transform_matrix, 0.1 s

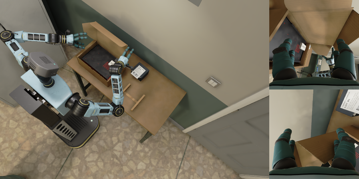R 582 -210 305, 87 18 -47, -45 -10 -89, 112, tips 18 -67 131, 19 66 131, -19 67 131, -19 -66 131. L 483 152 262, 74 -61 -30, 23 -19 95, 112, tips 19 67 131, 19 -66 131, -19 -66 131, -19 66 131. Base. Camera -50 -628 1486, 35 17 -92, 62 -78 10
right matrix: 0.208 -0.455 0.866 0.582 -0.978 -0.097 0.184 -0.210 0.001 -0.885 -0.465 0.305; gripper: 0.112; thumb: 0.018 -0.067 0.131; index: 0.019 0.066 0.131; middle: -0.019 0.067 0.131; ring: -0.019 -0.066 0.131
left matrix: 0.637 0.229 0.736 0.483 0.771 -0.193 -0.607 0.152 0.003 0.954 -0.300 0.262; gripper: 0.112; thumb: 0.019 0.067 0.131; index: 0.019 -0.066 0.131; middle: -0.019 -0.066 0.131; ring: -0.019 0.066 0.131
base: 0.000 0.000 0.000

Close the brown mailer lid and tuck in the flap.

right matrix: 0.204 -0.457 0.866 0.581 -0.979 -0.094 0.181 -0.209 -0.001 -0.885 -0.466 0.305; middle: -0.019 0.066 0.131
left matrix: 0.629 0.249 0.737 0.480 0.778 -0.200 -0.596 0.212 -0.001 0.948 -0.319 0.276; thumb: 0.019 0.066 0.131; middle: -0.019 -0.067 0.131
